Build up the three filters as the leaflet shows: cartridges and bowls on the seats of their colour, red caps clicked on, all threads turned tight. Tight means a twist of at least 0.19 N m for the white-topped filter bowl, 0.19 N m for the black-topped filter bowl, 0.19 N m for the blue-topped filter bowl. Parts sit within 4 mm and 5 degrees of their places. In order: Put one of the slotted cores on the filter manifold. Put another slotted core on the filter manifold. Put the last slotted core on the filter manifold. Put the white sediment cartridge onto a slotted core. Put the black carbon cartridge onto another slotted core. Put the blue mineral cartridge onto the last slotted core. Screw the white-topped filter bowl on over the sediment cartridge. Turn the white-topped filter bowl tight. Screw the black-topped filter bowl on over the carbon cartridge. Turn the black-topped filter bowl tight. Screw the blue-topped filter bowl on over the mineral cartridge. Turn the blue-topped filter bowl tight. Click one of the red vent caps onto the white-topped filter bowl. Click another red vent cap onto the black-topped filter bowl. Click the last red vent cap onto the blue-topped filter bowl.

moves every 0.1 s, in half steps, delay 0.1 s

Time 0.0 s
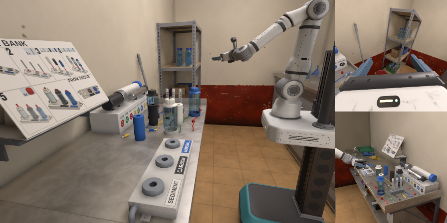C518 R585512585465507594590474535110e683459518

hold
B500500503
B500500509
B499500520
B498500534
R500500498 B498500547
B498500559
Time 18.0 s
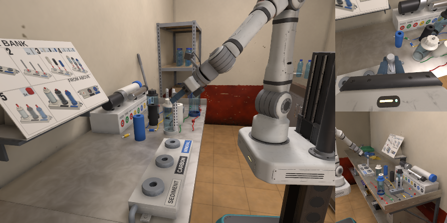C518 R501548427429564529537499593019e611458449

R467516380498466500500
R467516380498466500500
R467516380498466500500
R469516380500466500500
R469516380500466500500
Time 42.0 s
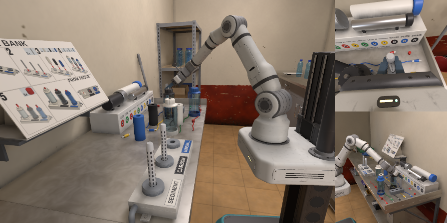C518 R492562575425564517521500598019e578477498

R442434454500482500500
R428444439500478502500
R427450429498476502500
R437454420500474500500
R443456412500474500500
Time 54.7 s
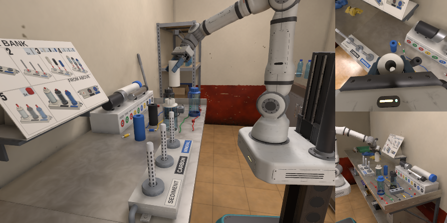C518 R500523480442574465448500586053e608458450

R485468392498478502500
R485482390498478502500
R485490388498480500500
R485496386500482500500
R485500386500482500500
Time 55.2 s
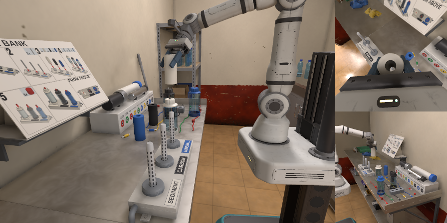C518 R496516451450574454433500574053e612458447

R485502388498480500500
R483502388498480502500
R483506388498482502500
R485510386498482500500
R485514388500480500500
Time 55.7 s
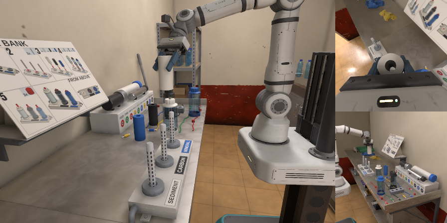C518 R492517421458573447421500562053e609458448

R485520390500480500500
R485524390498482500500
R485526390498482500500
R485530392498482500500
R485534392498480500500
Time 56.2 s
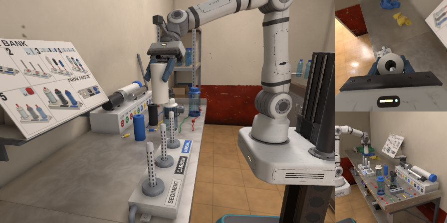C518 R489523392468574440412500547053e598458446

R485540394500482500500
R485544398500482500500
R487542404498482500500
R487540412498484502500
R490532434500488502500
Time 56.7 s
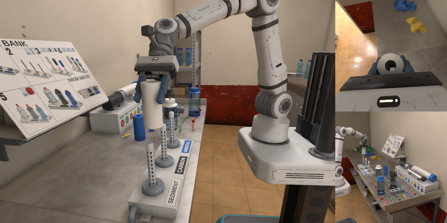C518 R485533365479573435405501531053e582462437

R494522456500492500500
R496510480
hold
hold
hold
hold
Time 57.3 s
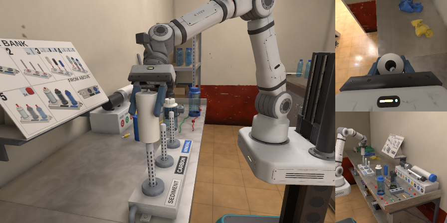C518 R484537357482573434404500527053e575465432

R498506504
R498516508
R498526508
R500534504
R500546500
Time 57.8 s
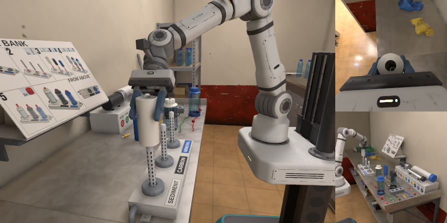C518 R484541358482573434404500527053e574465432

R500560500
R500574500
R500582502
R500578502
R502572502
